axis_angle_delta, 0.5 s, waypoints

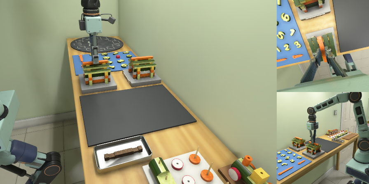R 443 166 133, 0 -1 -100, 2 -100 1, 17. Base. Camera 342 -629 448, 32 79 -53, 94 -35 5

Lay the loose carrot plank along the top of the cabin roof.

position: 0.0 0.0 -0.1; rotation: -0.02 0.05 1.00 0.5; gripper: 3.0
base: 0.0 0.0 0.0
